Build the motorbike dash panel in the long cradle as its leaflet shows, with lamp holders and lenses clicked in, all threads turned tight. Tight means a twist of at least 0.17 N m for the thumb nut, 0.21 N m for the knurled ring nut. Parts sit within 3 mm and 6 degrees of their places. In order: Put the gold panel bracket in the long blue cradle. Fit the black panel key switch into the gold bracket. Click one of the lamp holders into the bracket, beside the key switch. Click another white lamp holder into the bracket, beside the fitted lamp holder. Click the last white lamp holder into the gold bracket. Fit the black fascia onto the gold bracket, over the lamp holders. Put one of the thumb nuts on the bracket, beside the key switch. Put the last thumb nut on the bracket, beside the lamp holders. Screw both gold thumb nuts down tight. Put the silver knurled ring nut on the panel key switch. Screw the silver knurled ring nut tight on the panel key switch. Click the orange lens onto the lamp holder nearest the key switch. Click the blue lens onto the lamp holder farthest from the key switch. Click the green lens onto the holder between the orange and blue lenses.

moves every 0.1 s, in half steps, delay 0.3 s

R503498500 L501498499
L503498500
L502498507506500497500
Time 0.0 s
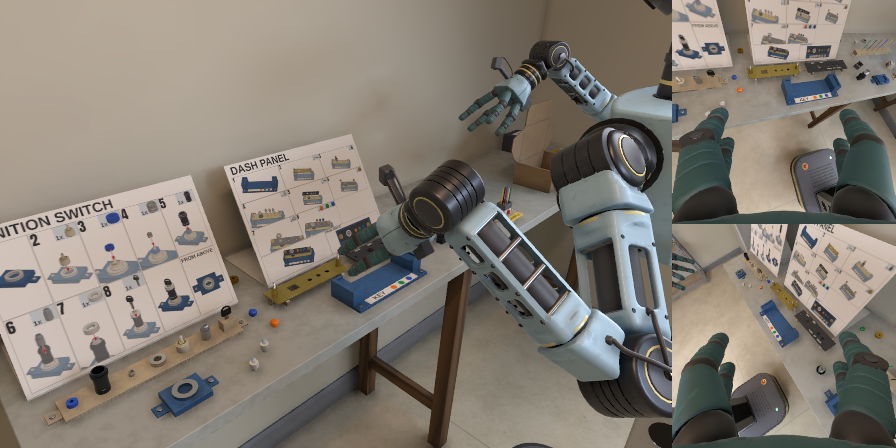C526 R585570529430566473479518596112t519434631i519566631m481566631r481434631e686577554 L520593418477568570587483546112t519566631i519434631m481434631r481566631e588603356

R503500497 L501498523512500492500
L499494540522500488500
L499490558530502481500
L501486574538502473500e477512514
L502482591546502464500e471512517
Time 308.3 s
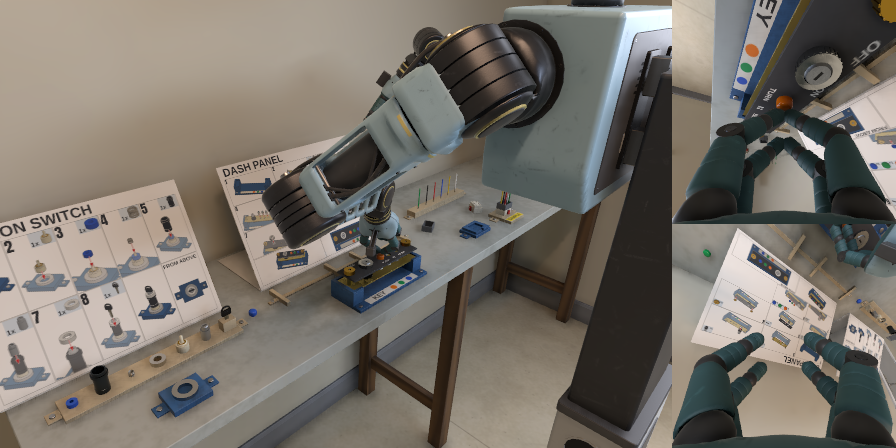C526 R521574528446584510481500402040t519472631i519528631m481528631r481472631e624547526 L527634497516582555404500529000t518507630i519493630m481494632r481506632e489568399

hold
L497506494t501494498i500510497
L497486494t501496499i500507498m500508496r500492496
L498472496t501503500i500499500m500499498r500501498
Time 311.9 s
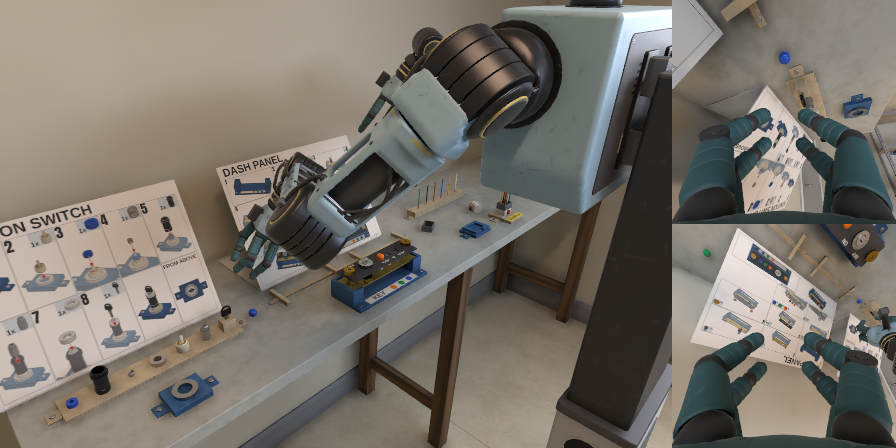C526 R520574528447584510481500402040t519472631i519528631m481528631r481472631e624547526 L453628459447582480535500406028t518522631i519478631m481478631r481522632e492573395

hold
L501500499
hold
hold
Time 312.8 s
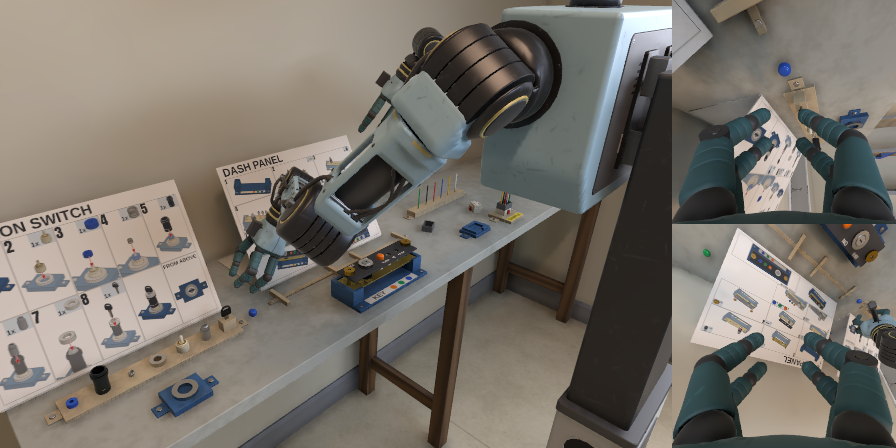C526 R520574528447584510481500402040t519472631i519528631m481528631r481472631e624547526 L453635459448582477540500409028t518522631i519478631m481478631r481522632e494574398

L501552499
L501542499
L501532499
L501518499501500501500
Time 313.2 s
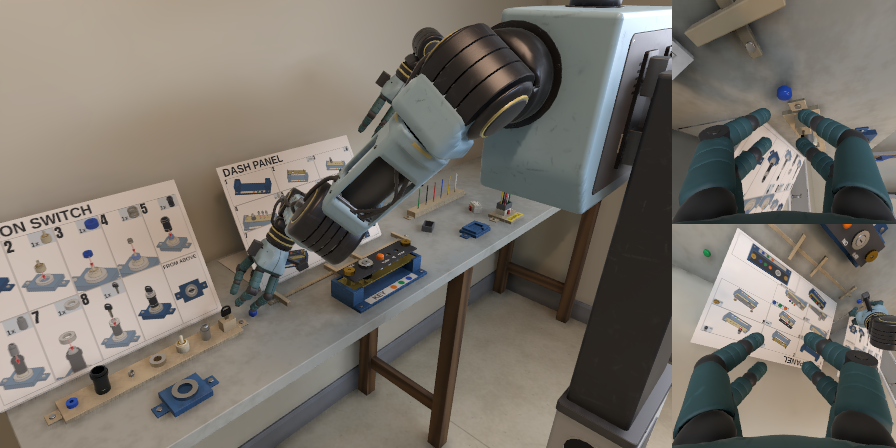C526 R520574528447584510481500402040t519472631i519528631m481528631r481472631e624547526 L453647459448582476541500409028t518522631i519478631m481478631r481522632e498575401

L501508499
hold
hold
hold
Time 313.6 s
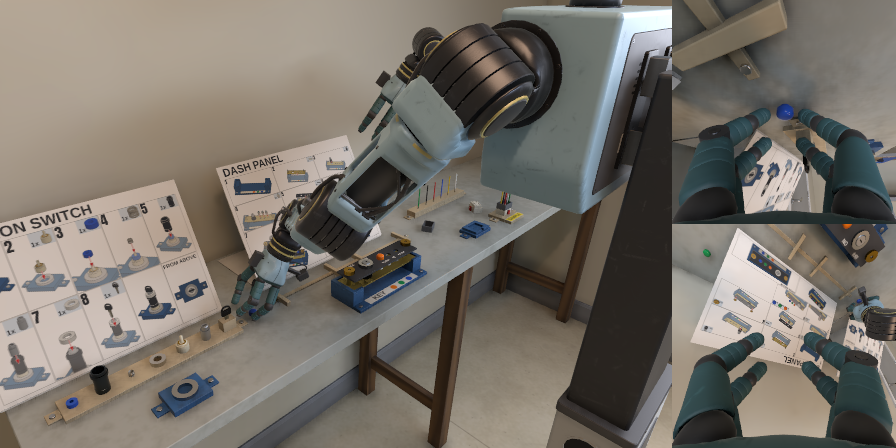C526 R520574528447584510481500402040t519472631i519528631m481528631r481472631e624547526 L453653459448582477540500409028t518522631i519478631m481478631r481522632e500576404

Li500499500
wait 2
L501500496t501500500
L500500494t501494500i500505500m500506500r500494500
Lt500489500i500511500
Lm500506500r500494500
Lt500494500i500505500m500506500r500494500
Lt500498499m500502499r500497499
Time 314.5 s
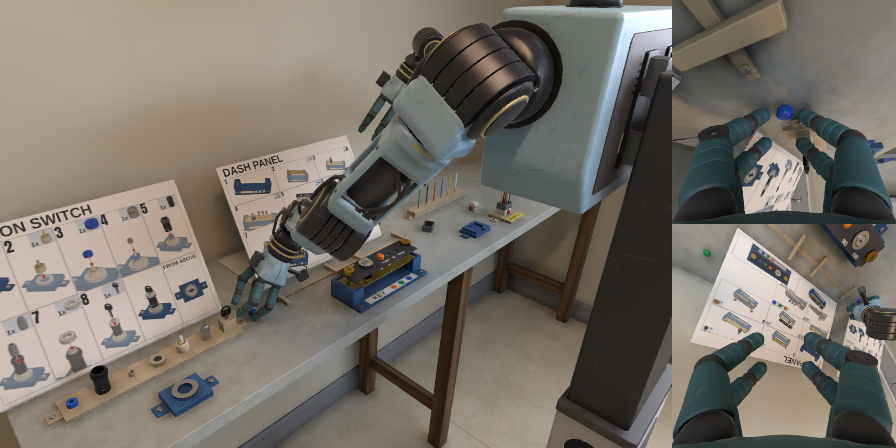C526 R520574528447584510481500402040t519472631i519528631m481528631r481472631e624547526 L453653459447582477540500409027t518522631i519478631m481478631r481522632e500576404

Lt500495497i500507497m500506497r500494497
Lt500492496i500511495m500509496r500491496
Lt500492497
Li500511496
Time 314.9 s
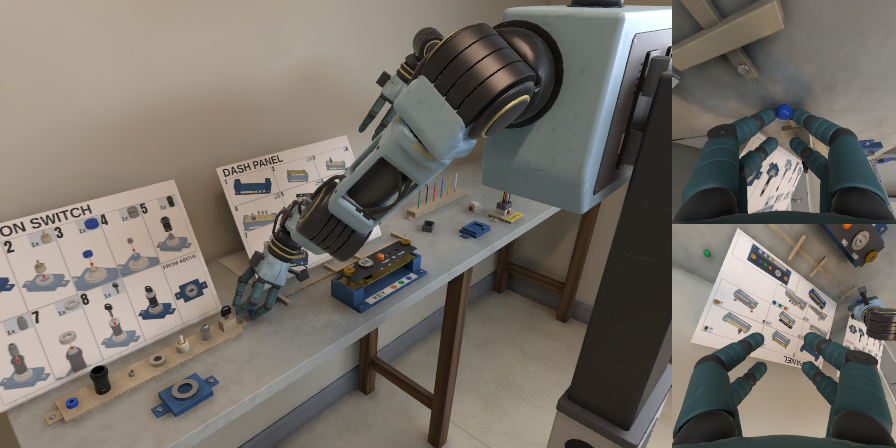C526 R521574528447584510481500402040t519472631i519528631m481528631r481472631e624547526 L453653459448582477540500409014t518515632i519484632m481486631r481514632e500576404

Lm500502499r500498499
hold
hold
L501484496
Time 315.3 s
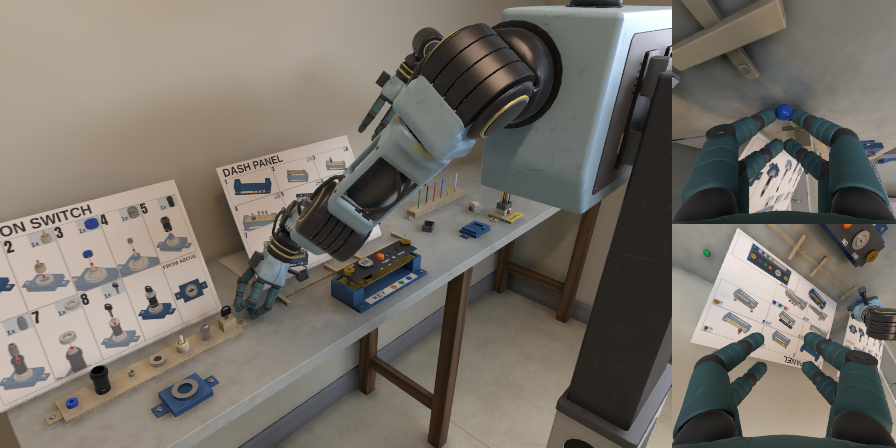C526 R520574528447584510481500402040t519472631i519528631m481528631r481472631e624547526 L452653459447582477540500409013t518514631i519485631m481493628r481507628e500576404

L501468496500502500500
L500454497t500495498i500509497m500500501r500500501
L500450497500504500500t500495499m500499501r500501501
L500444497500514500500i500510497m500501500r500499500
L501440499500526500500t500494498i500511496r500498499
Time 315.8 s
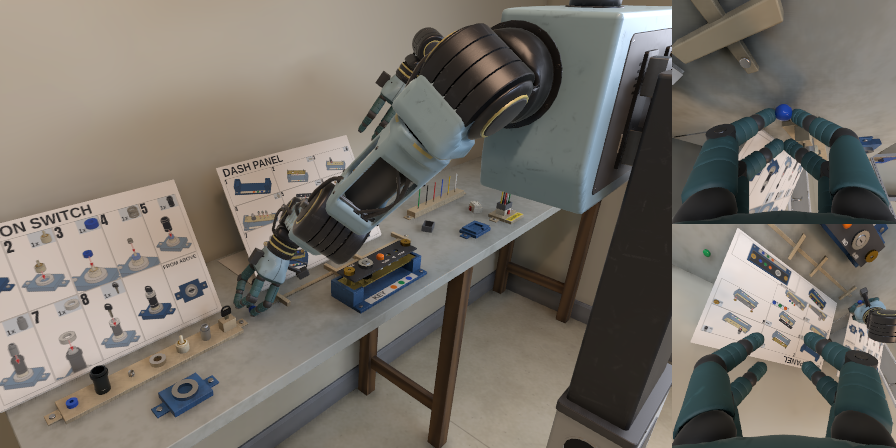C526 R520574528447584510481500402040t519472631i519528631m481528631r481472631e624547526 L453650459447582478540500408013t518514631i519485631m481493628r481507628e500576402

L501436496499534501500t500493497e465486447
L504432496499540501500m500502499
L514414502500552500500
L532402513500564500500
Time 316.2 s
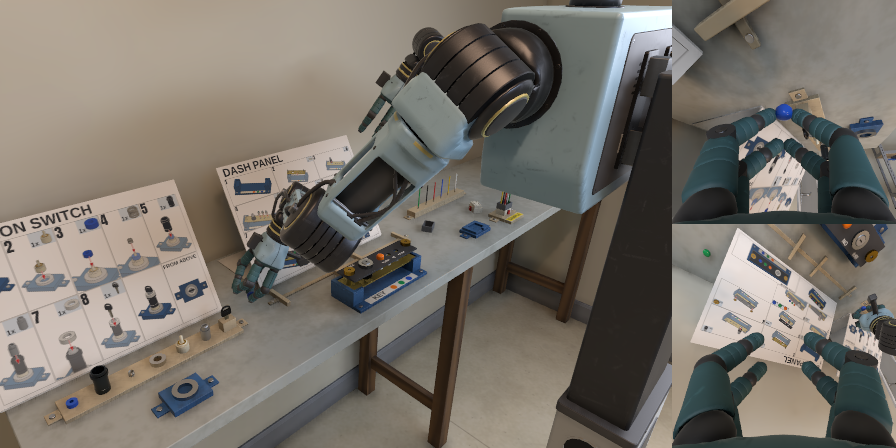C526 R520574528447584510481500402040t519472631i519528631m481528631r481472631e624547526 L453640459446582483531501405013t518514631i519485631m481492629r481507629e496575396

L558410525500574500500
L583432540499578501500
L608462554499578499500
L625482567500578500500
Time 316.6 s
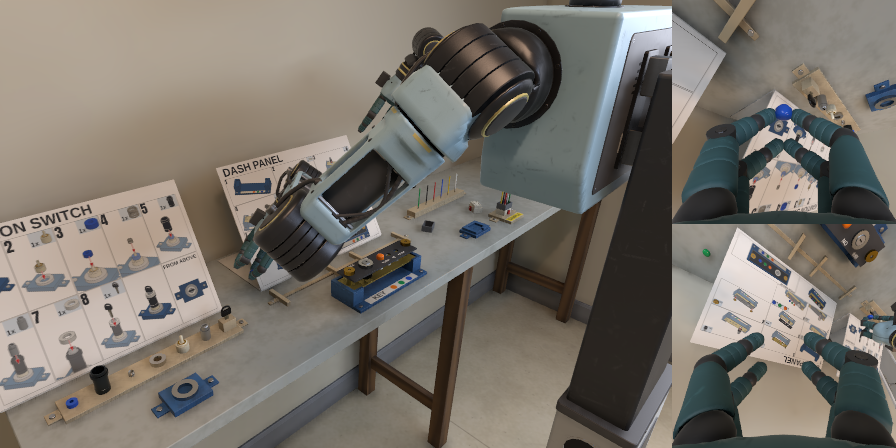C526 R520574528447584510481500402040t519472631i519528631m481528631r481472631e624547526 L454628460443582498505501400013t518514631i519485631m481493628r481507629e489572385

L636494574500578500500
L638498576500578500500
L641500576500578500500
L641500576501578499500e508502548
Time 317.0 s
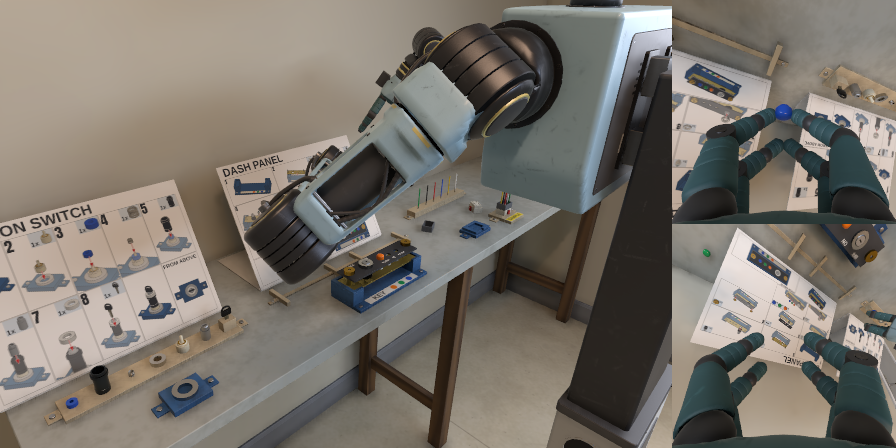C526 R520574528447584510481500402040t519472631i519528631m481528631r481472631e624547526 L473619470449582526456500410013t518514631i519485631m481493628r481507629e487570381

L641500576501578499500
L640498578501580499500
L640498578501580499500
L638500576501580499500
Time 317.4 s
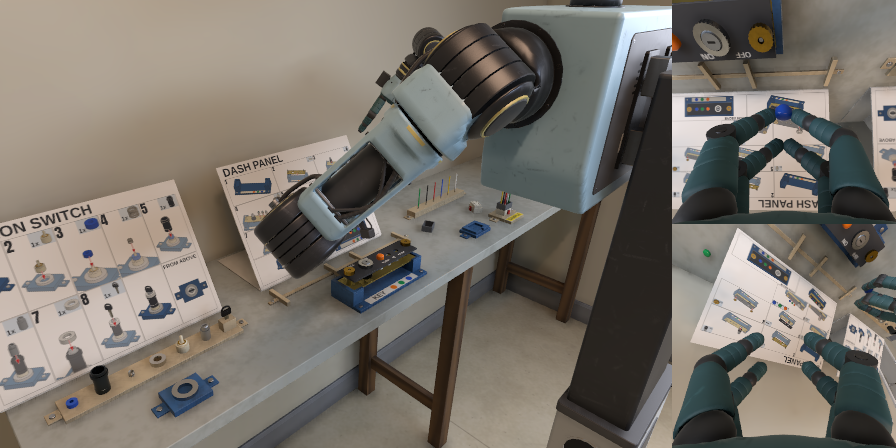C526 R520574528447584510481500402040t519472631i519528631m481528631r481472631e624547526 L494619482462582543424499435013t518514631i519485631m481493628r481507629e489571386

L628504570501580499500
L612510564501578499500
L588534549501572499500
L564560536501564499500
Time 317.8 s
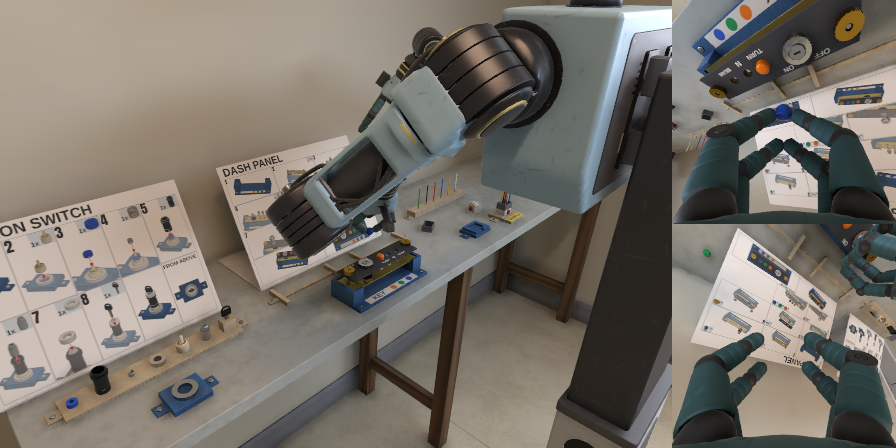C526 R520574528447584510481500402040t519472631i519528631m481528631r481472631e624547526 L521620497489582556402500481013t518514631i519485631m481493628r481507629e491571397

L538570521501544499500
L516564509
L504542501
L500522497500502500500
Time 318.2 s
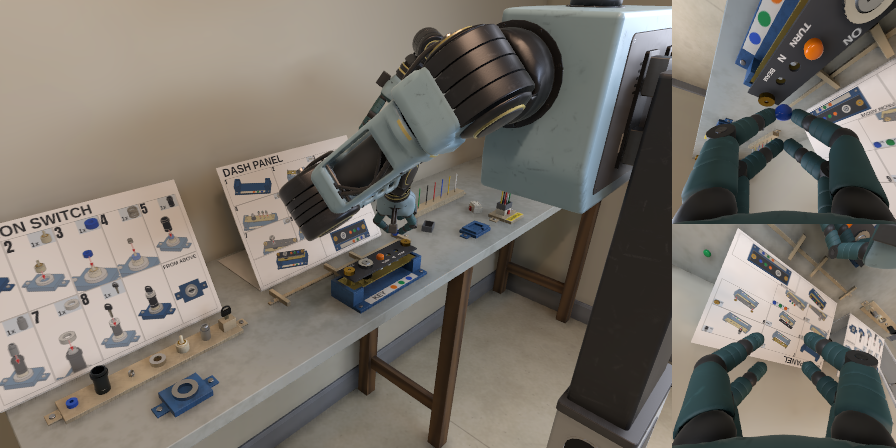C526 R520574528447584510481500402040t519472631i519528631m481528631r481472631e624547526 L536626506512582556402500521013t518514631i519485631m481493628r481507629e494569407

L500508497t500495499i500510497m500500499r500500499
Lt500497499i500507498m500497501r500503501
Li500506498
hold
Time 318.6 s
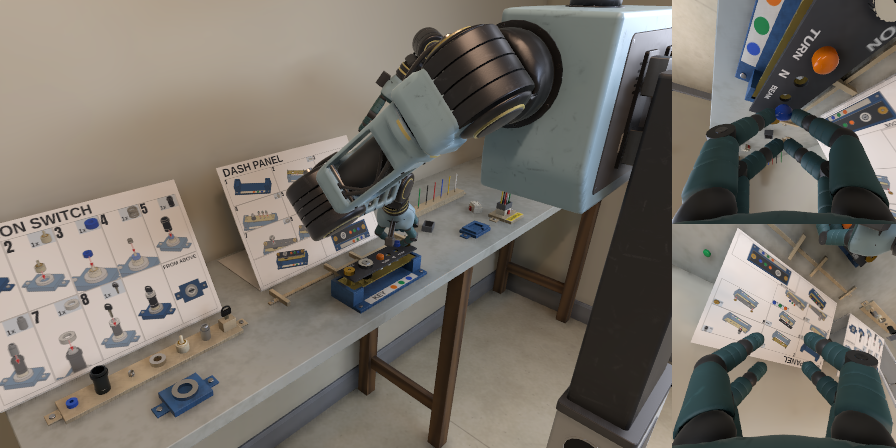C526 R520574528447584510481500402040t519472631i519528631m481528631r481472631e624547526 L537633507516582555404500528013t518514631i519485631m481493628r481507628e497570409

hold
hold
hold
L501498496
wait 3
L498504496
L497508497501500499500
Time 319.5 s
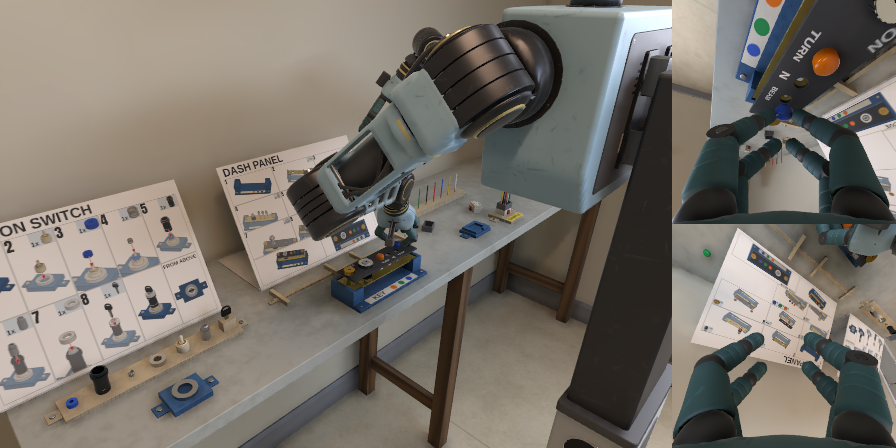C526 R520574528447584510481500402040t519472631i519528631m481528631r481472631e624547526 L537634507516582555404500528014t518515631i519485631m481490629r481510629e497570409

L497510497
L498508496
L500506497
L500504497
L500504497
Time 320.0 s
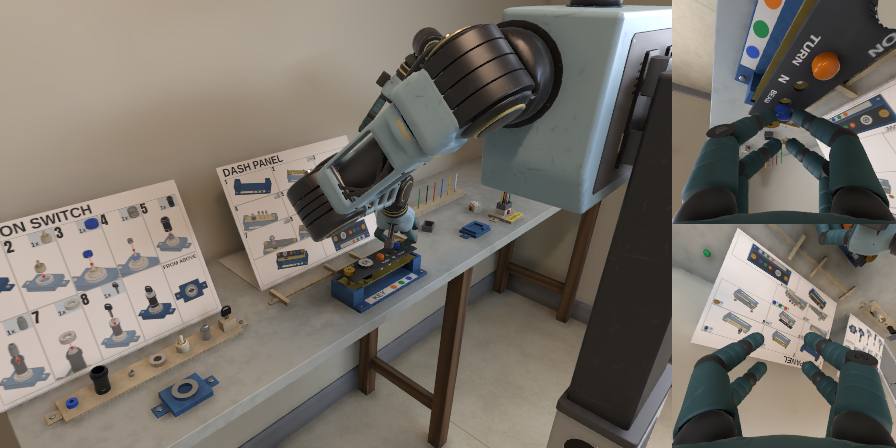C526 R520574528447584510481500402040t519472631i519528631m481528631r481472631e624547526 L537635506516582555404500528014t518515631i519485631m481490629r481510629e497571409

hold
hold
hold
hold
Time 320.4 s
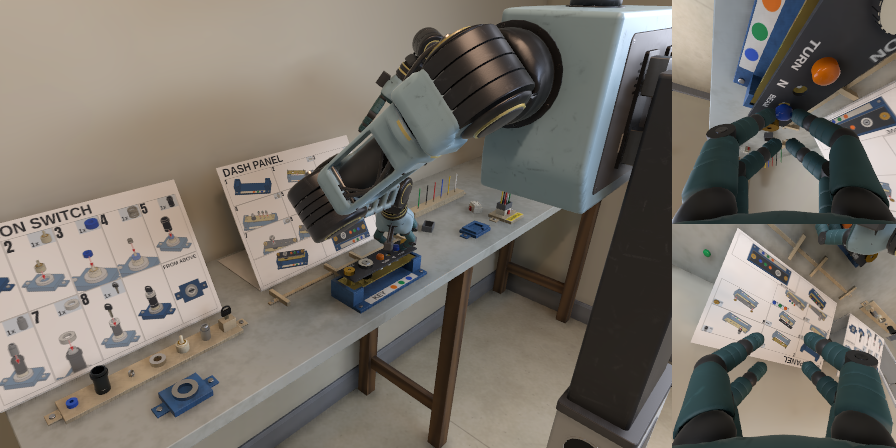C526 R520574528447584510481500402040t519472631i519528631m481528631r481472631e624547526 L537636506516582555404501528014t518515631i519485631m481490629r481510629e497571409

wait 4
Lt500498500i500503499
Lt500501500i500501500
Lt500502500i500498500m500498500r500502500
Lt500504500i500496500m500495500r500505500
Lm500496500r500504500
hold
Lt500502500i500498500
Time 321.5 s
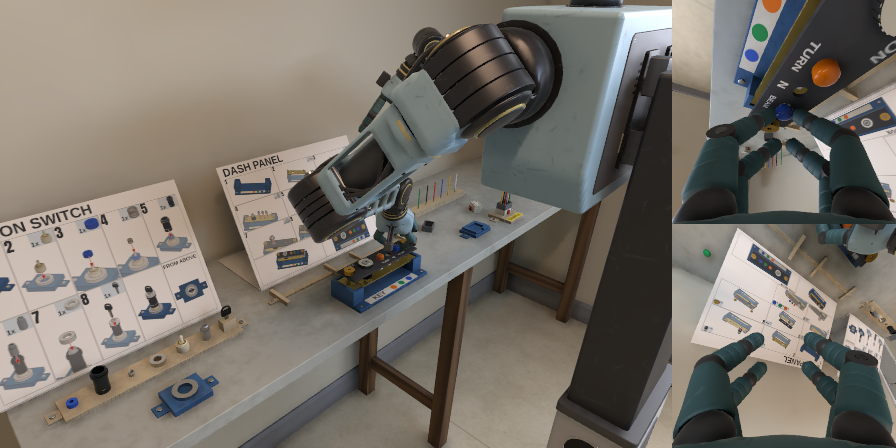C526 R520574528447584510481500402040t519472631i519528631m481528631r481472631e624547526 L537636506516582555404501528016t518516631i519484631m481490629r481510629e497571409

Li500498500
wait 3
L500498497
L500490497t500495500i500505500m500501502r500499502
L500476497
L501470499t500495500i500505500m500502501r500498501
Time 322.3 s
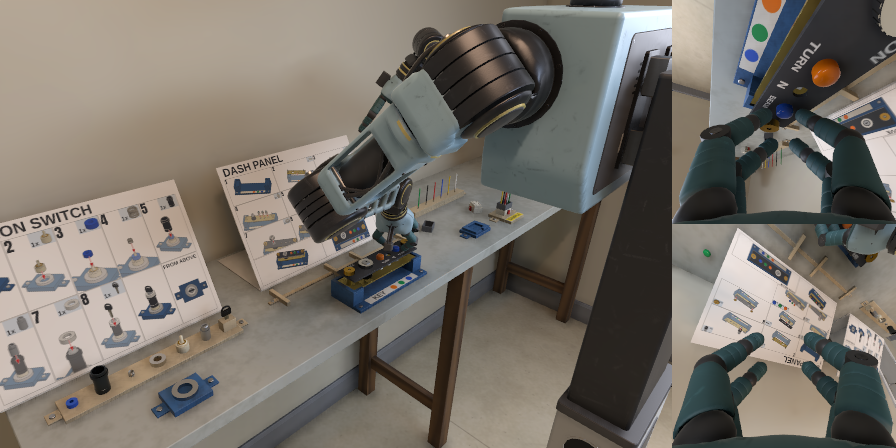C526 R520574528447584510481500402040t519472631i519528631m481528631r481472631e624547526 L537636506516582555404501528023t518520631i519480631m481486629r481514629e497571409

Lt500495500i500505500m500504500r500496500
Lt500495500i500505500m500505500r500495500
L500496497t500495500i500505500r500495500
Lt500495500i500505500m500504500r500495500
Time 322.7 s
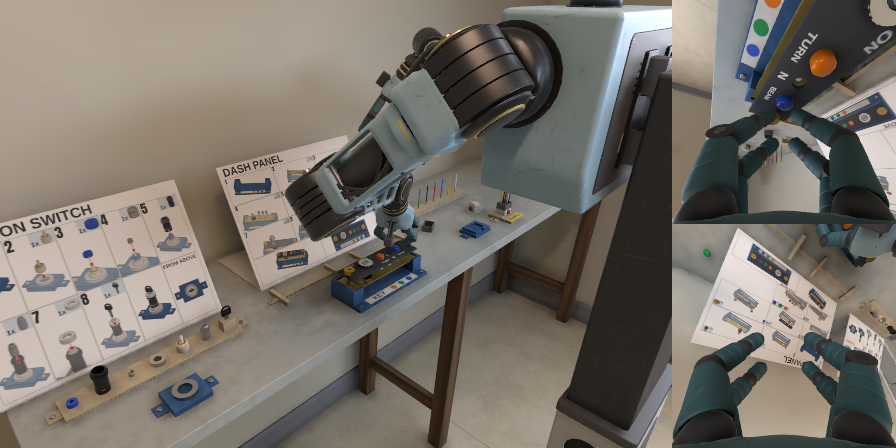C526 R520574528447584510481500402040t519472631i519528631m481528631r481472631e624547526 L537633506516582555404501528015t518515631i519484631m481487631r481513631e496570408

Lt500495500i500505500m500505500r500495500
L500500497t500495500i500505500
L500502500t500498500i500503500m500502500r500499500
L500504500t500496498i500506497m500507497r500493497
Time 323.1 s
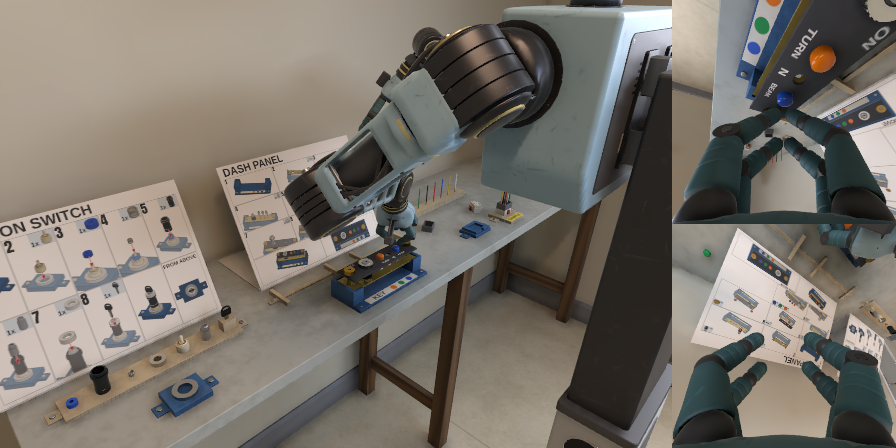C526 R520574528447584510481500402040t519472631i519528631m481528631r481472631e624547526 L537632506516582555404501528002t518508631i519490631m481492631r481507631e496570408

Lt500496498i500507497
hold
hold
L501504496
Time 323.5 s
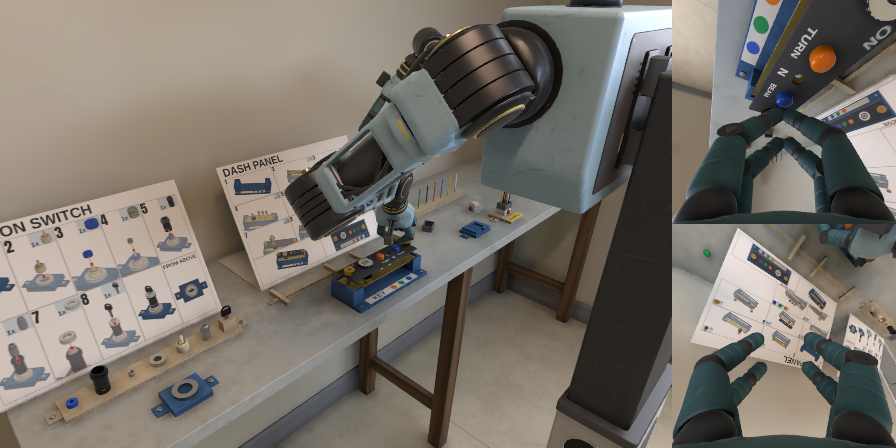C526 R520574528447584510481500402040t519472631i519528631m481528631r481472631e624547526 L537633507516582555404501528000t518505631i519493631m481493631r481506631e496570409

L501508496
L500514497i500505498m500506498
L500514497m500505498
L500518497t501496498i500507497m500507496r500492496
L503520497t501494497i500510495m500511495r500489495
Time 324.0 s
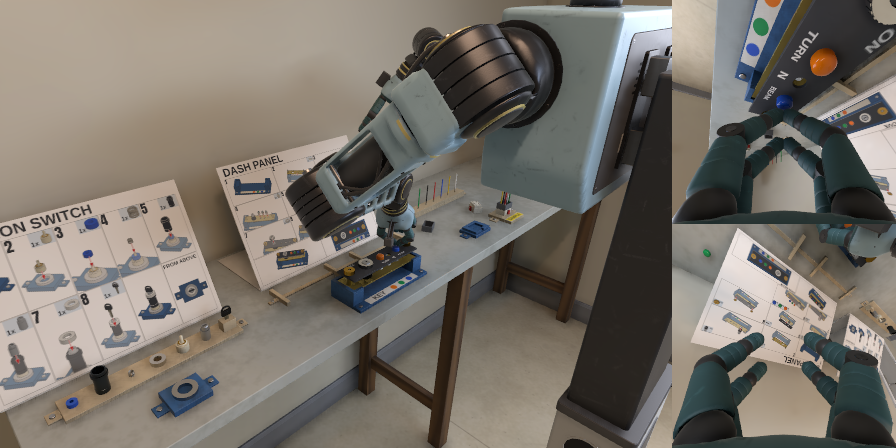C526 R520574528447584510481500402040t519472631i519528631m481528631r481472631e624547526 L537634507516582555404501528000t518505631i519493631m481494631r481506631e496570409

L501520496
L501520496i500511495r500489495
hold
hold
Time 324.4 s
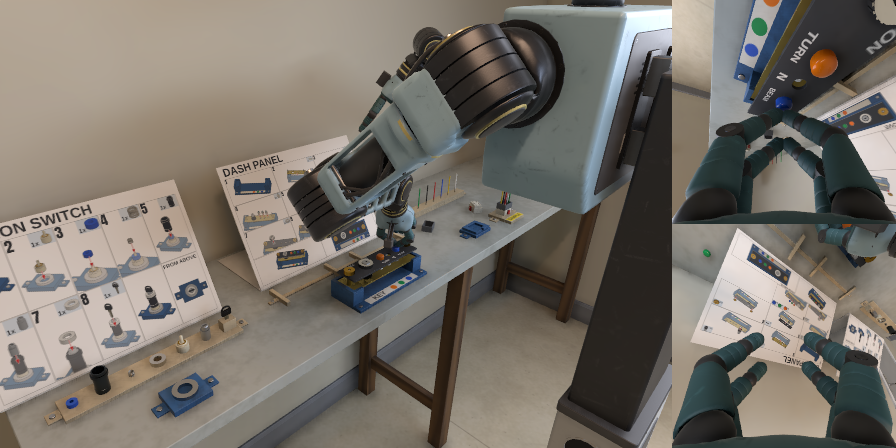C526 R521574528447584510481500402040t519472631i519528631m481528631r481472631e624547526 L537634507516581556404500528000t517505630i519492631m481494631r481505631e497570409

L500522497
L500524497
Lt502495499i500510496m500509496r500490496
hold
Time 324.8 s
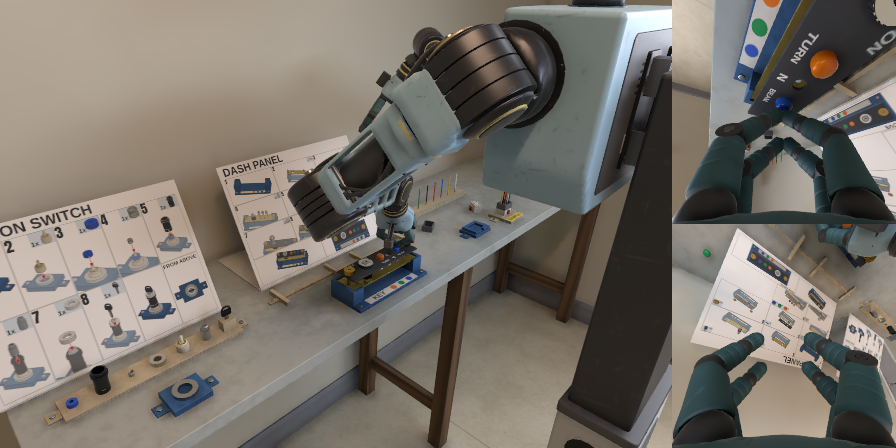C526 R521574528447584510481500402040t519472631i519528631m481528631r481472631e624547526 L537634507516581556404500528000t517505630i519492631m481494631r481505631e497570409

hold
L503502497t501497500i500508497m500507497r500492497
L503482497t501504501i500501499m500500499r500500499
L503468497t501511501i500493500m500491500r500509500
L501458499t501513501i500490501m500489500r500512500
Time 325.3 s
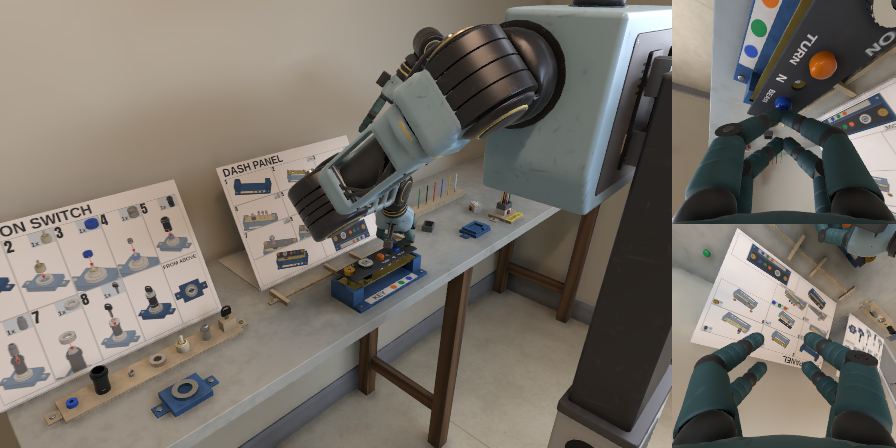C526 R521574528447584510481500402040t519472631i519528631m481528631r481472631e624547526 L537634507516581556404500528000t517504630i519492631m481494631r481505631e497570409

L501466496i500491500
Lt501505500
hold
Li500499500
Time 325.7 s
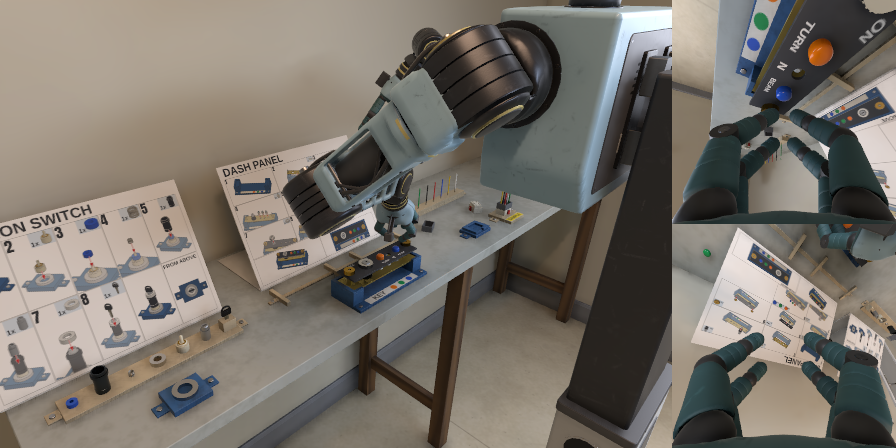C526 R520574529447584510481500402040t519472631i519528631m481528631r481472631e624547526 L537630507516582555404500528014t518515631i519486631m481486631r481514631e495569409

hold
hold
hold
R509510514500512500500t500506499i500496500m500495500r500504500 L482486484500496500500
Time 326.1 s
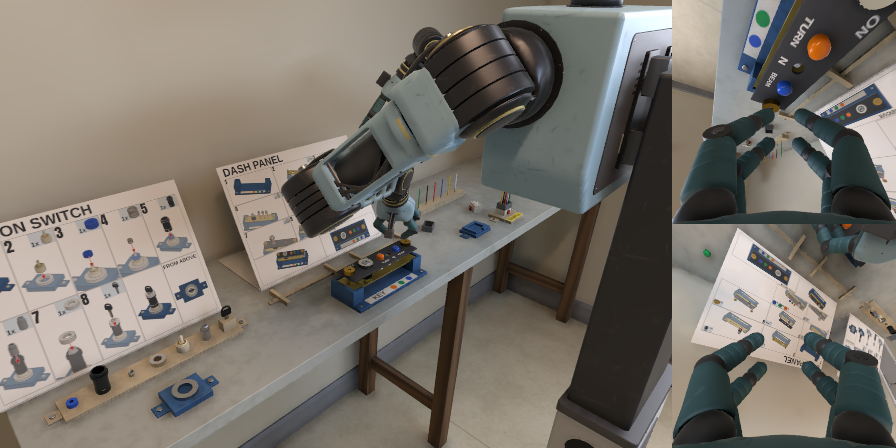C526 R520574528447584510481500402040t519472631i519528631m481528631r481472631e624547526 L537628507516582555404500528020t519518631i519482631m481482631r481517632e495569409

R520522534501528501500 L459476468500492500500
R533536556500544503500t500505500i500495500m500495500r500504500 L422476446499482501500
R538542569502554504500t500500501i500499500m500499500r500501500 L394488429497474500500
R539544570503556503500t500505499i500492498m500491498r500508498 L375498417497468500500
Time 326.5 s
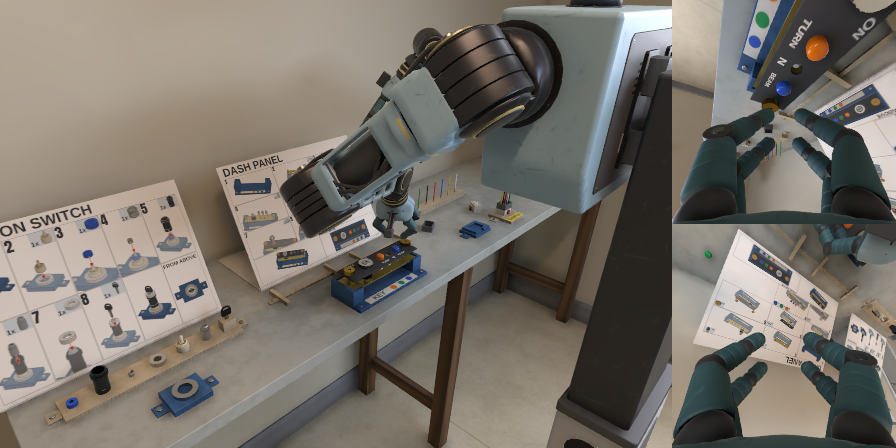C526 R521575530447584512478500402036t519475631i519527631m481526631r481474631e624547526 L536627506516582556404501527020t519518631i519482631m481482631r481518632e494569408

R536542568503552503500t500501500i500498500m500499500r500502500 L368504411497468500500
R531536555503542503500t500507498i500491498m500490497r500509498 L366504409497468500500
R523528543501532501500t500498500i500501501m500502500r500498501 L368506411497468500500
R514514523501520501500m500503501 L375504417497468500500
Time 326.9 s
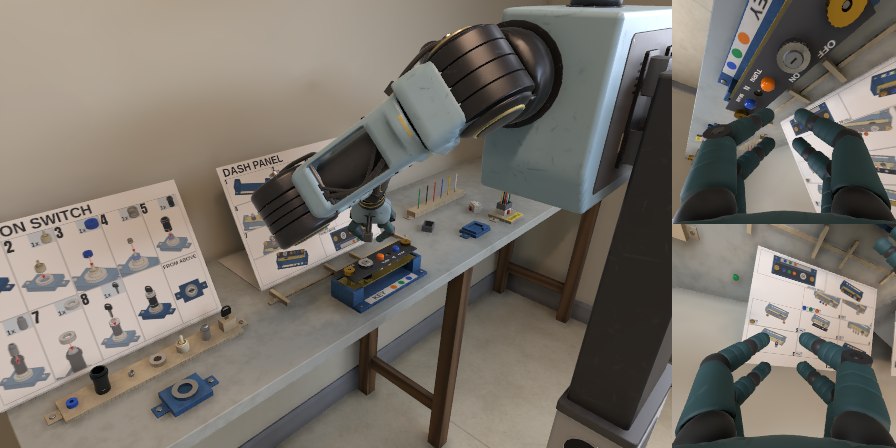C526 R527582542451583528450500413026t519479631i519522630m481520630r481479630e629549525 L518625494507582556401501512020t519518631i519482631m481482631r481518632e486566395

R508506510 L388504424496472502500
L412504439499478501500
L437502457499484501500
L463502475
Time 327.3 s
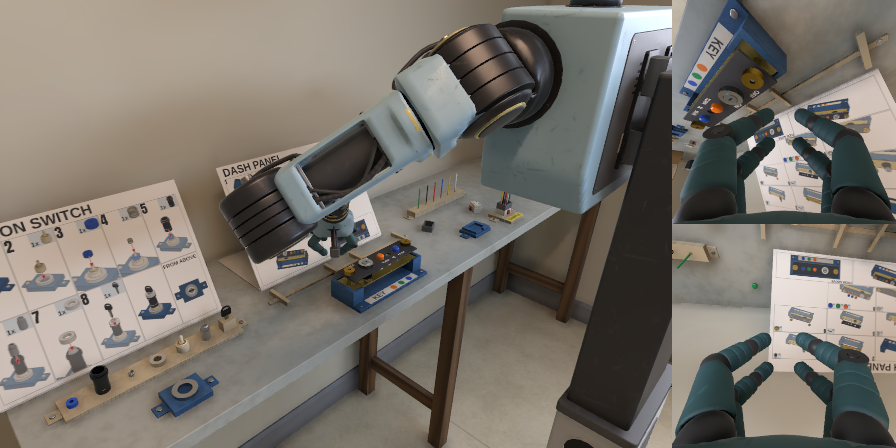C526 R531586549456582536436499423024t519479630i519520630m481519630r481480630e631550524 L498626481498583556400501495020t519518631i519482631m481482631r481518632e480562378

L484500488
hold
hold
hold
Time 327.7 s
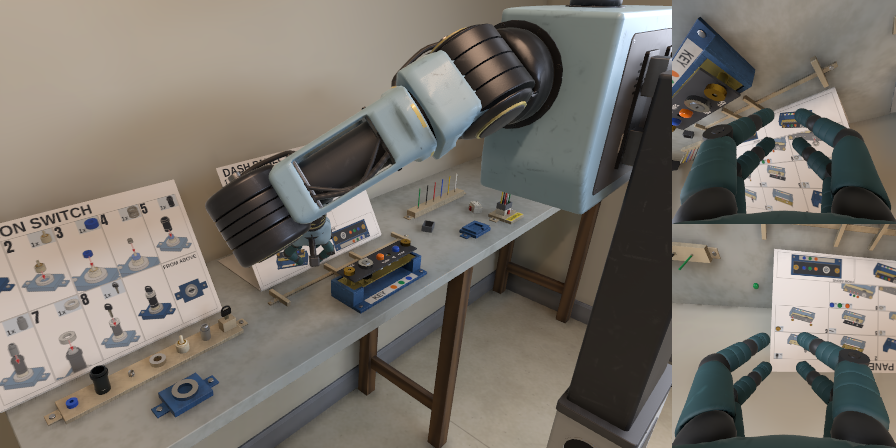C526 R531587549456582537435500424027t519478631i519521631m481522631r481478631e631550524 L485627472492584554401500484020t519518631i519482631m481482631r481518632e479558370

hold
hold
L503500500
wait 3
B500499501
B501492508
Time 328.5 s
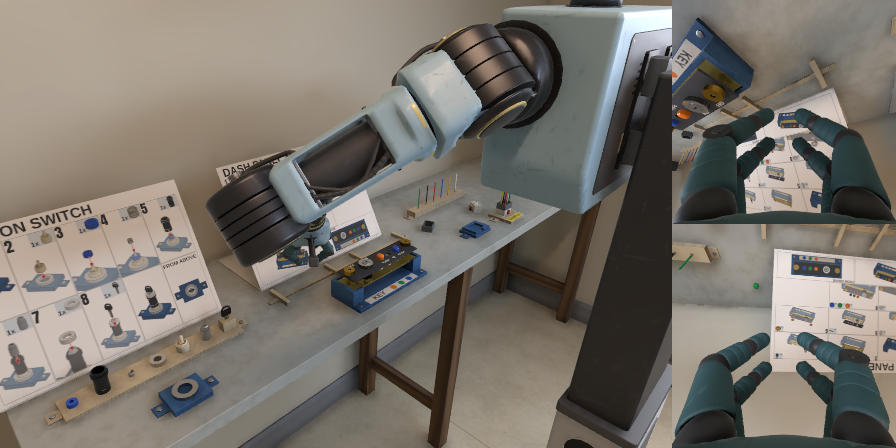C526 R531587549456582537435500424027t519478631i519522631m481522631r481478631e631550524 L485627472492584554401500484020t519518631i519482631m481482631r481518632e479558370

B503480520
B506465534
B509454545
B510447552
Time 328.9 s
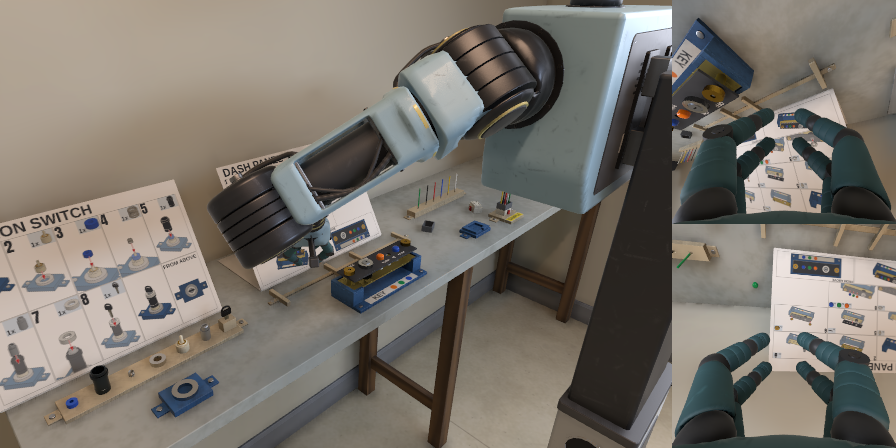C526 R530586549456582537436500423027t519478631i519522631m481522631r481478631e631550525 L484627472491584554401501483020t519518631i519482631m481482631r481518632e480558370

B511445554
B510449552
B508457544
B505469532
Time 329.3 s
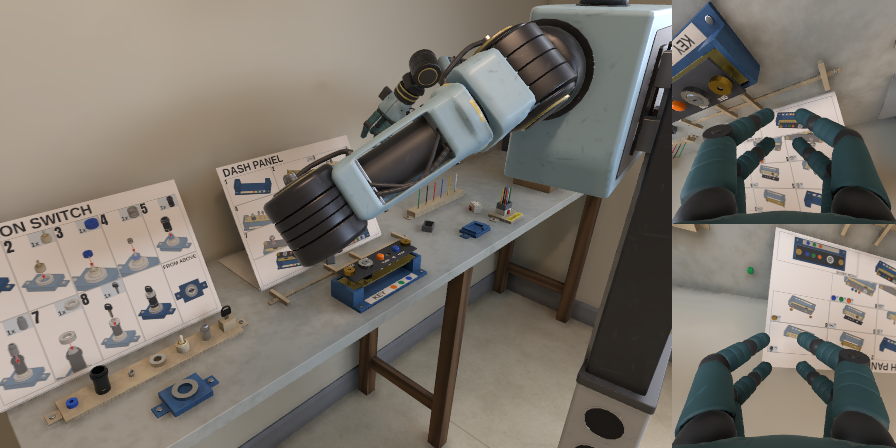C526 R524587556452582532445500417027t519478631i519522631m481522631r481478631e627550544 L488627474485584553404500472020t519518631i519482631m481482631r481518632e495558372

B503483517
hold
hold
hold
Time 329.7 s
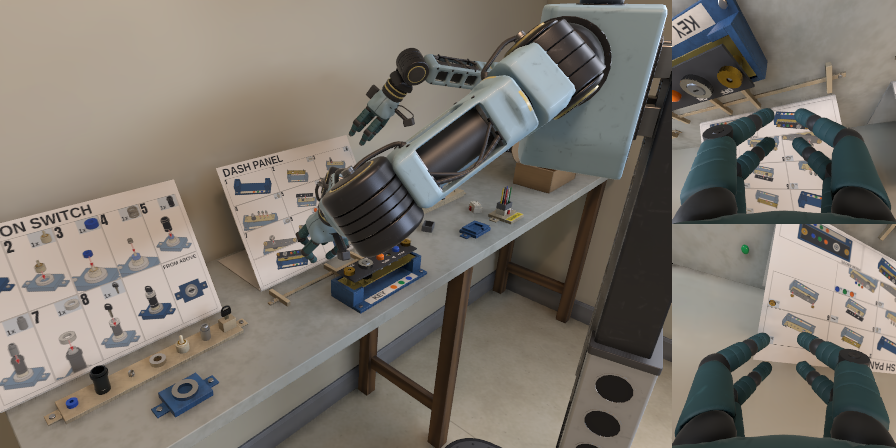C526 R516587562448582524456499410027t519478631i519522631m481522631r481478631e619550562 L491627476478584550409500459020t519518631i519482631m481482631r481518632e511558375

hold
hold
hold
hold
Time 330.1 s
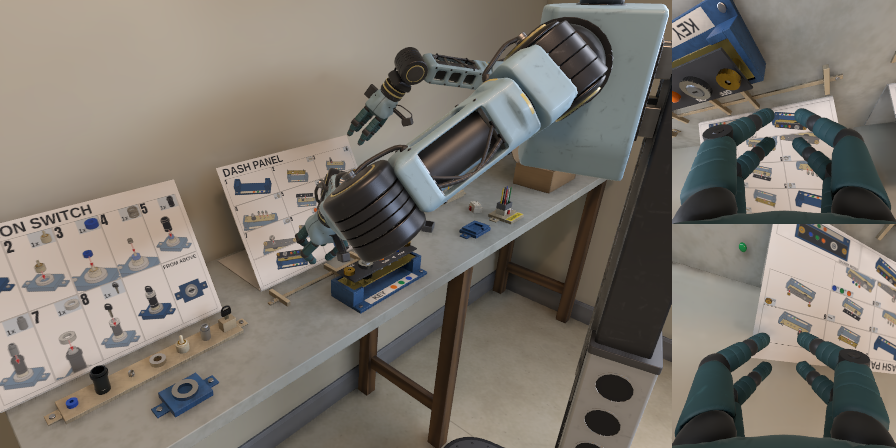C526 R515586561448582525457500410027t519478631i519522631m481522631r481478631e619550564 L491627475478584550409500459020t519518631i519482631m481482631r481518632e512558375

hold
hold
hold
hold
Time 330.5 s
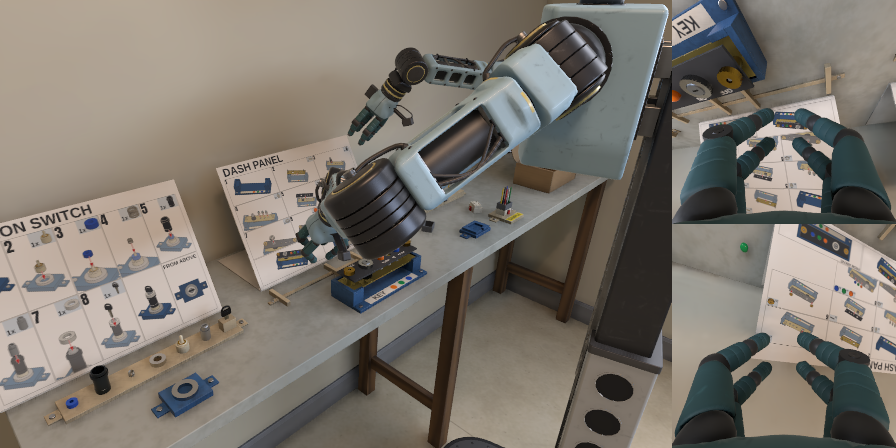C526 R516587562448582525457499410027t519478631i519522631m481522631r481478631e619550564 L491627476478584550409500459020t519518631i519482631m481482631r481518632e512558375

R502496504 L501494499
R491484525 L493476493500498500500
R484470550 L478452486500494500500
R487466586 L455430470500484500500
R503478607 L434416460500474500500
